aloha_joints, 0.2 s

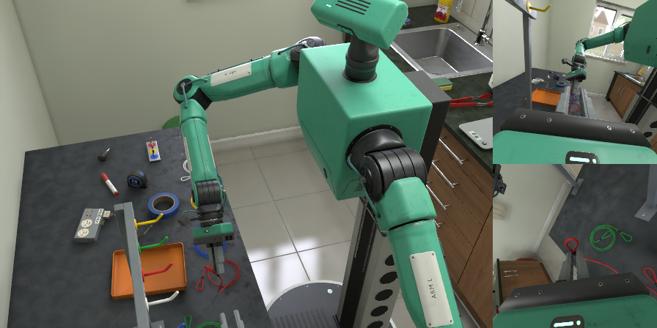R joints 65 26 -103 109 -123 28 -130, 438 104 209, 4 75 -66, 67 -51 -54, 8. L joints 0 61 -13 95 151 -79 82, 453 337 334, 0 -100 0, -100 0 1, 19. Torso joints 821. Base. Camera 560 942 1309, -18 -74 -65, -97 24 -1
[-0.003, 1.059, -0.222, 1.664, 2.631, -1.383, 1.425, 0.18, 1.141, 0.460, -1.790, 1.904, -2.141, 0.483, -2.267, 0.07, 0.821, 0.000, 0.000, 0.000]

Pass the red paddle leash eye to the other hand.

[-0.002, 1.042, -0.218, 1.677, 2.613, -1.371, 1.439, 0.18, 1.092, 0.454, -1.751, 1.894, -2.292, 0.351, -2.347, 0.00, 0.822, 0.000, 0.000, 0.000]
